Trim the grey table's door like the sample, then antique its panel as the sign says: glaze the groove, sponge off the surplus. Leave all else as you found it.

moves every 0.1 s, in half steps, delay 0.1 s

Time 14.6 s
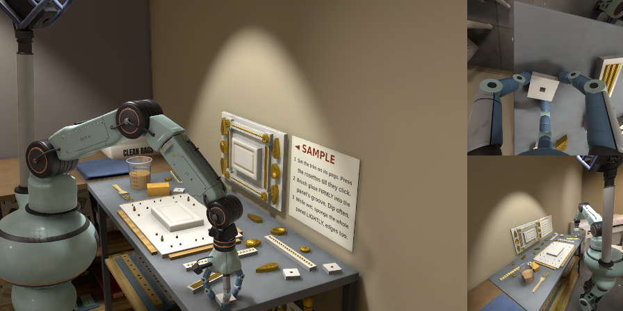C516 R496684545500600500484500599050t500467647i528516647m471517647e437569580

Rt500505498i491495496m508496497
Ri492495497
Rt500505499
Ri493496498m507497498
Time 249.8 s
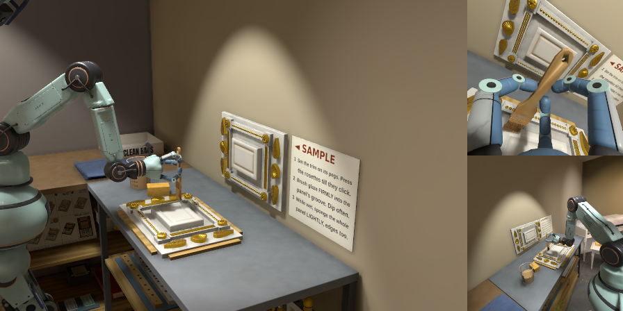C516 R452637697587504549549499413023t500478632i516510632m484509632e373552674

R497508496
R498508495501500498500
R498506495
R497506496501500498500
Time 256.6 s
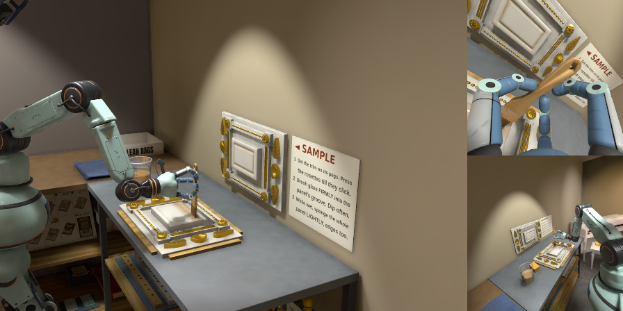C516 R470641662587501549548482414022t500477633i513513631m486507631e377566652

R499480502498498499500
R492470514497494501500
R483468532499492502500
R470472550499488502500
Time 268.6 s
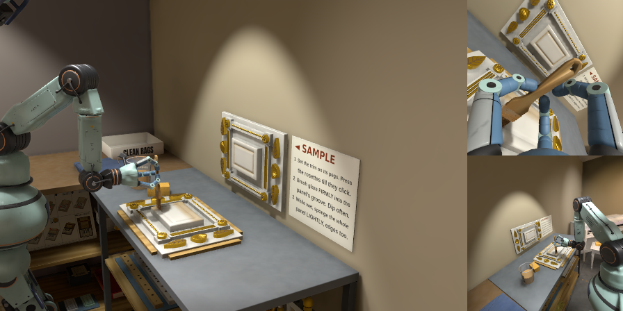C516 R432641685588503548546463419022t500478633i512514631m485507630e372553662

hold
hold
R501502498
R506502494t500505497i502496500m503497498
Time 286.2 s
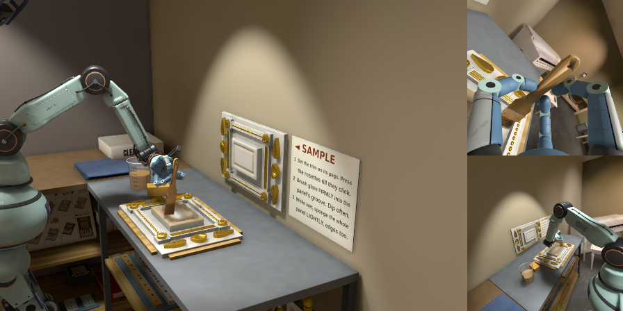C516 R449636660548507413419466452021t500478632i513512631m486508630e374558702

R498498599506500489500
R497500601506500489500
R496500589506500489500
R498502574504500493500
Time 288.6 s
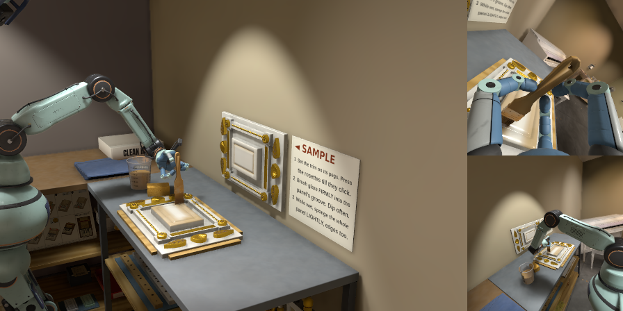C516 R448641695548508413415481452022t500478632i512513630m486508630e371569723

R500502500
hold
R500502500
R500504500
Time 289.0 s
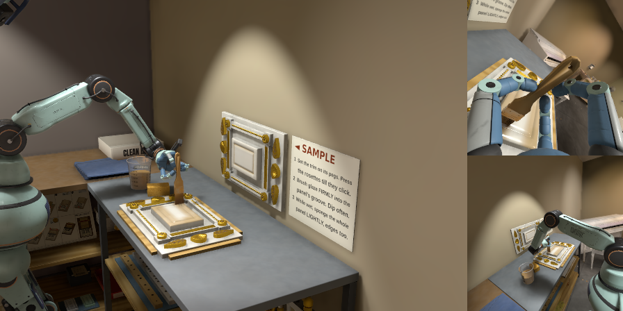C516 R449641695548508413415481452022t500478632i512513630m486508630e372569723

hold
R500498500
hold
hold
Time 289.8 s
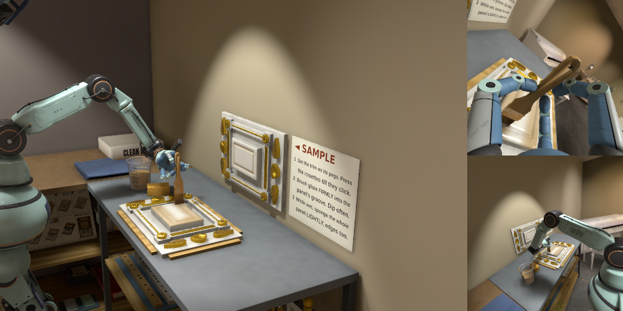C516 R449641695548508413415481452022t500478632i513513630m485508630e371569723

R500500500490500518500
R502500501488500521500
R502500501489500519500
R501500498494500511500
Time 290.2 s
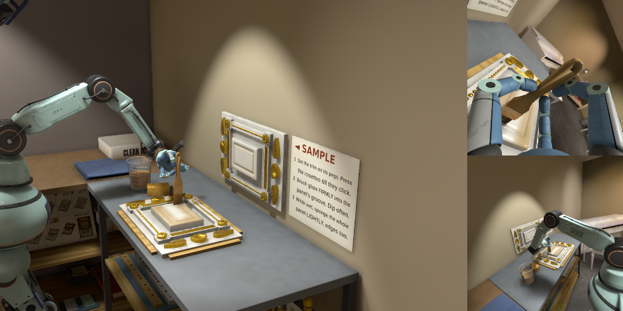C516 R449641695547508412418468453022t500478632i512514630m485507630e372569723

hold
R500500500499500502500
Rt500504498i501495500m502498499
hold
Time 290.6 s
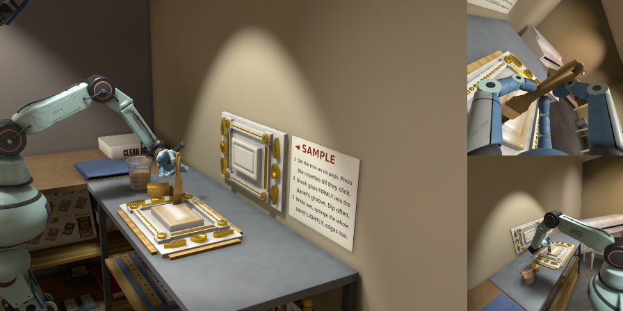C516 R449641695547508412419464454022t500478632i511514630m485507630e372569723

hold
R496500498
R493502496
R489502494
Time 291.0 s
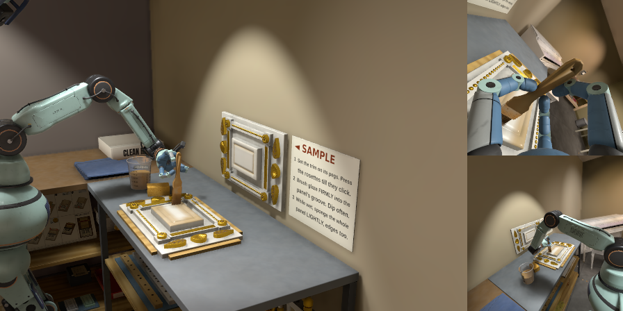C516 R448641695547508412419464454022t500478632i512513631m485507630e372569723

R486502492
R482502488
R476500485
R474500485
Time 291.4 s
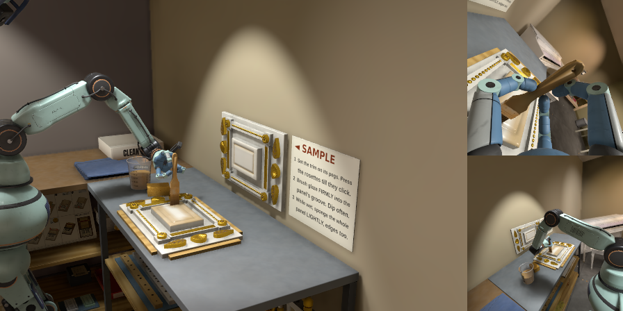C516 R445641693547508412419464454022t500477633i511514630m485506630e371567722

R474502485
R474502485
R472500485499500502500
R472500485
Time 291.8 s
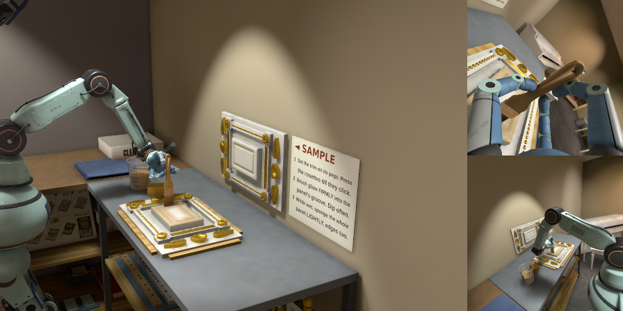C516 R439641689547508412419464453022t500477633i511514630m485507630e369564721

R472502485
R475502484
R475500484i502495500m501499500
R479500488
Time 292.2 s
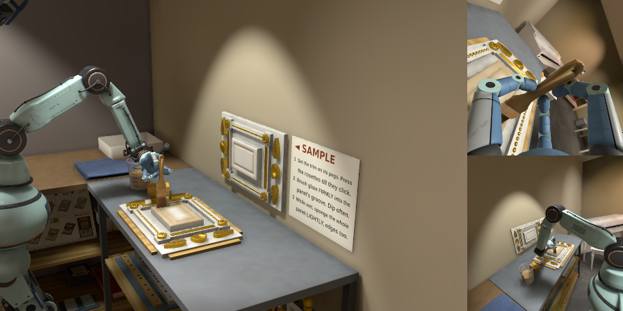C516 R433641686547508412419464453022t500477633i511514631m486507630e368561720

R486502492
hold
hold
hold
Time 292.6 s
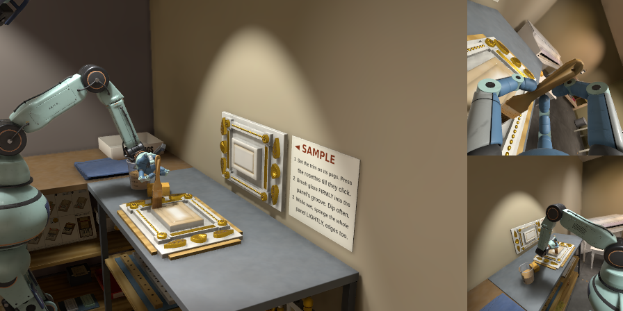C516 R430641684547508412419464453022t500477633i512513631m486507630e367559720

R500494500
R500486500
R500478500
R500476500
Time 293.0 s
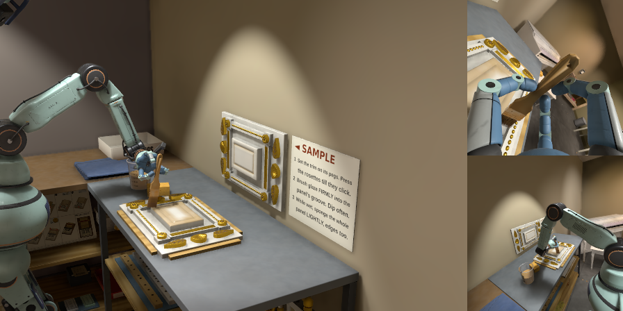C516 R430639684547508412419464454021t500477632i513511631m486508631e366558720

R500478500
R502484501
R502492501
hold
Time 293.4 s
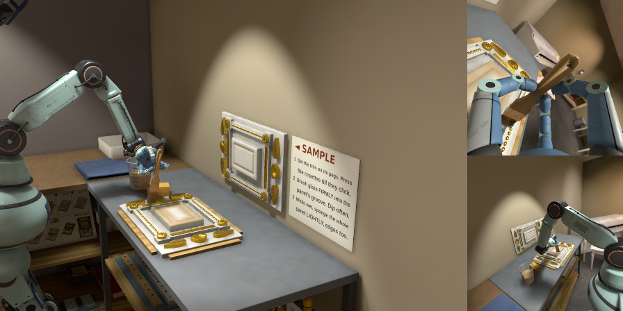C516 R430635684547508412419464454021t500477632i513511631m486508631e365555719

hold
Rt500505498i499498499m500497499
hold
R496498507501494503500
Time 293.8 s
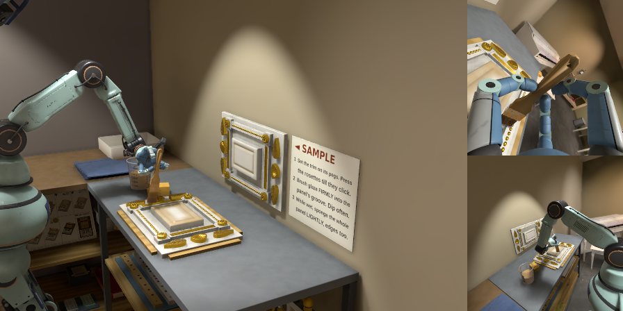C516 R430635684547508412419464454021t500478633i513512631m486508631e365555719

R492496518502486505500
R490494531500478509500
R488494539499472513500
R485490549500464516500
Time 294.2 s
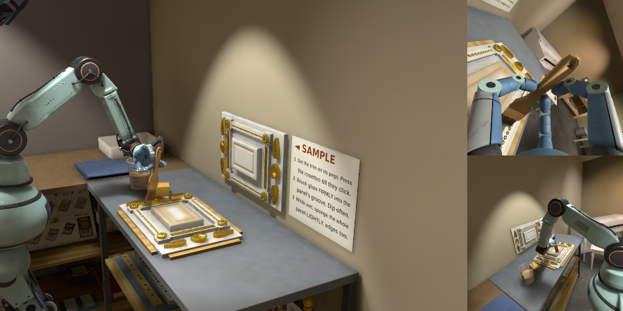C516 R429634690557510419428460444021t500478633i513512631m486508631e361551719

R481490556501456519500
R477490563502450522500i499499499m500496499
R476490564503446524500
R474490563502444526500
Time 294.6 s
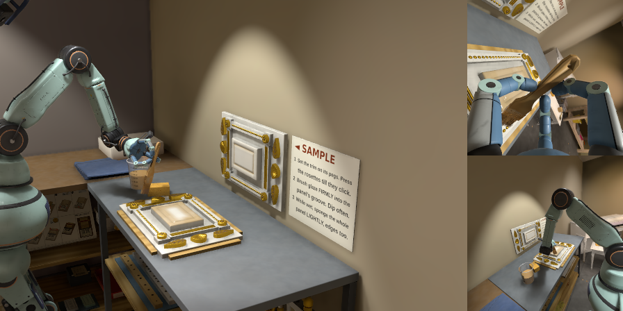C516 R425632703579521442457451424021t500478633i513512631m486508631e351541719

R474492563502442526500
R472496562500444525500
R470498563497442526500
R465502563494440527500
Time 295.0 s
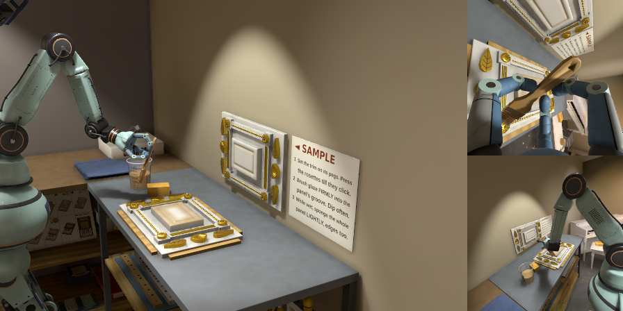C516 R420632718590537479502447415021t500478633i512513631m486507631e339529711

R463504559492440527500
R460508560487438527500
R459510557482438524500
R457514554477438521500
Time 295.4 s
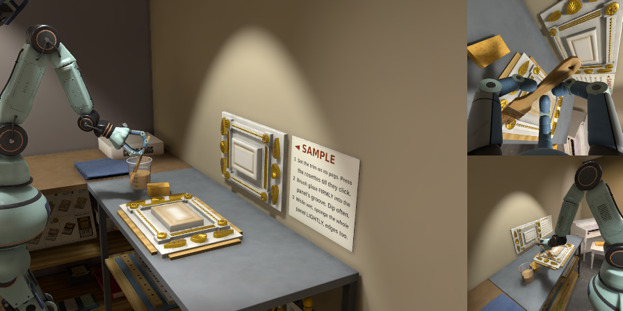C516 R411633733583554515549445432021t500478633i512513631m486507631e329522702

R453518552472438521500
R451522548467436518500
R448524544465436517500
R438532546464446524500
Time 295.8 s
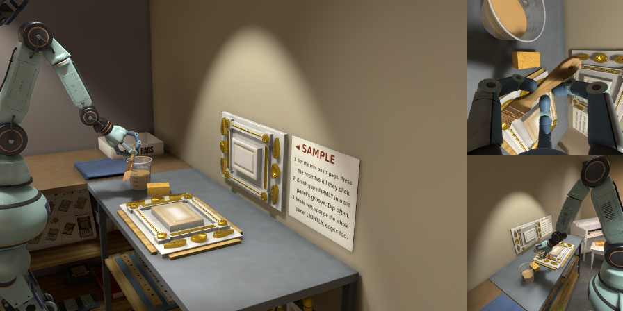C516 R399638744562571535579443475021t500478633i512513631m486507631e324519697

R431540551465456531500
R428550552466462536500
R428560552464464537500
R435568551462460532500
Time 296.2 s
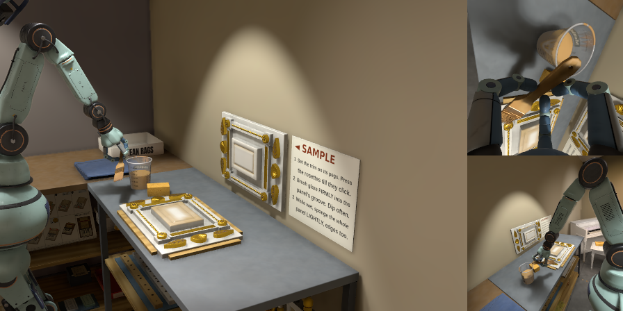C516 R383649754532590529591462517021t500478633i512513631m486507631e325521701

R445580545459454525500
R465584531458450518500
R478584520461452513500
R488576509473468508500
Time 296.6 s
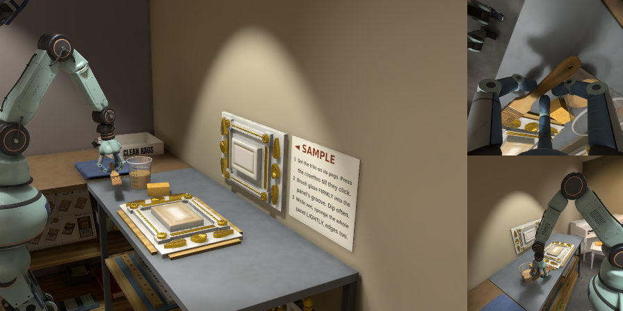C516 R372666761510599505582489556021t500478633i512513631m486507631e334530718

R496562503485486506500
R500544500493496505500
R500530500496498503500
R500514500497500501500
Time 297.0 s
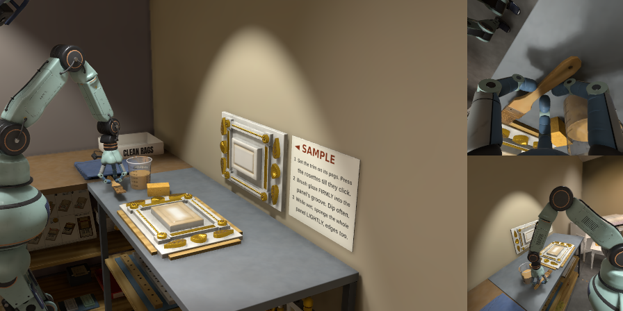C516 R371679762505600495576499565021t500478633i512513631m486507631e341541729

hold
R500500500i500498500m501496498
hold
hold
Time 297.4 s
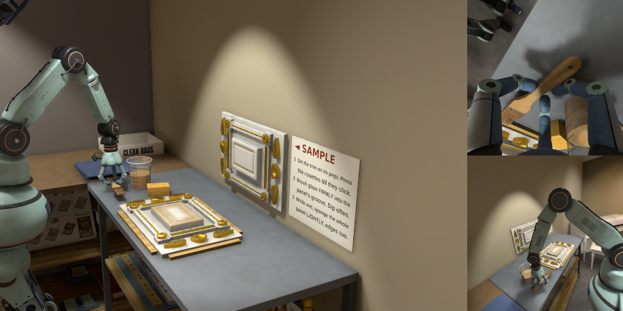C516 R371680762505600494576500565021t500478633i512513631m486507631e342542731

R502506501
R502514501
R500522500
R500526500
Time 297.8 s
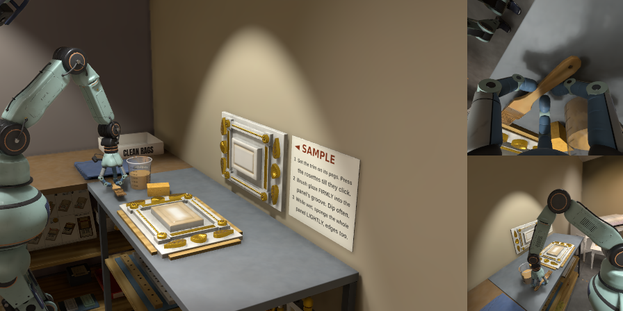C516 R371682762505600494576500565021t500478633i512513631m486507631e342543732

R500524500
R500522500
R500518500
R500514500t500503498i500499500m501497498
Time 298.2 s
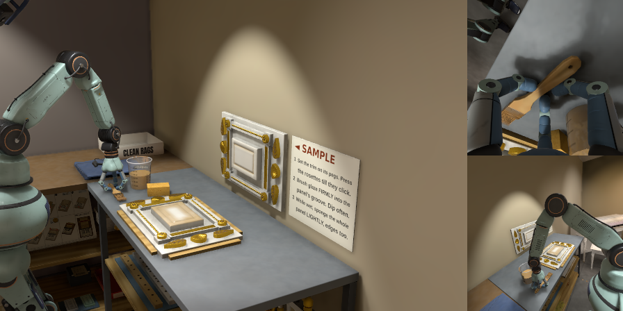C516 R371687762505600494576500565021t500478633i512513631m486507631e345547734

R500508500t500501499m500499499
Rt500499500i501501500m499501500
Rt500497500i503502500m497502500
Rt500495500i505503500m495503500
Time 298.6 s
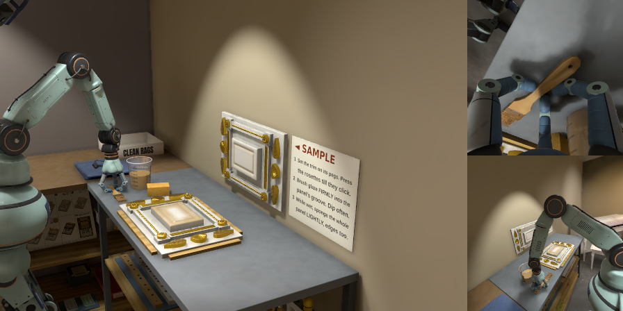C516 R371689762505600494576500565023t500477632i513514631m486508631e345548735

Rt500491501i511503501m491505501
Rt500491501i510501501m492505502
Ri508501502
Ri507499502m497502501
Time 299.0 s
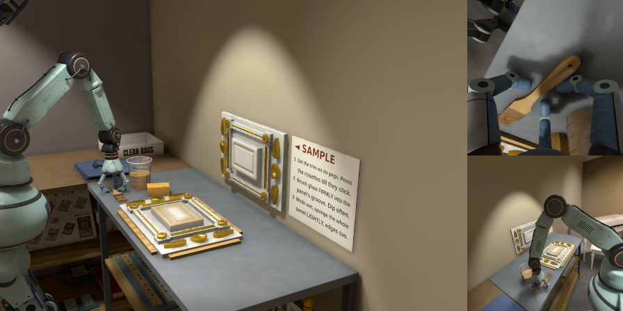C516 R371688762505600494576500565040t500468633i522515631m477513632e345548735

Rt500500501i501498501m501500500
Rt500504500i497496499m504498498
Rm505497498
Rt500504499i496497499
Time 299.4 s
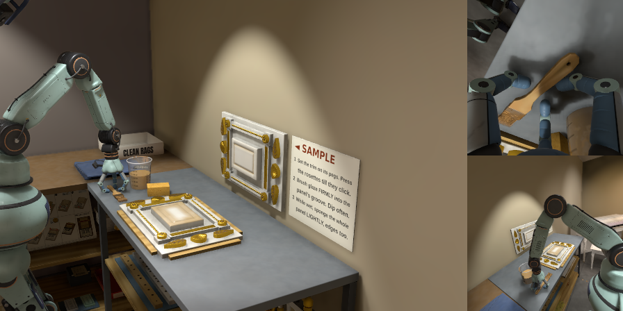C516 R371688762505600494576500565039t500469633i522513631m478513631e345548735

Rt500504498i498499499m501499499
R500494500t500501500i505503502m495503502
R500480500t500499501
R500476500
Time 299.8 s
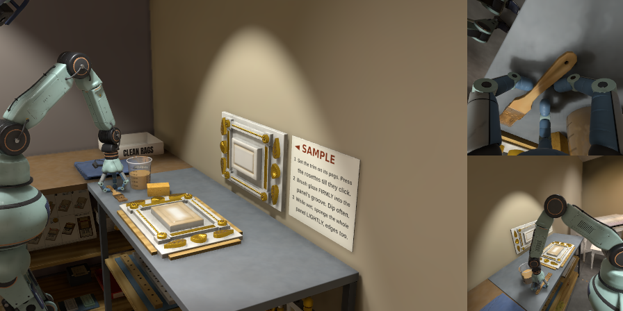C516 R371688762505600494576500565036t500472632i522513631m478513631e345548735

R500486500502500501500
hold
hold
R500478500
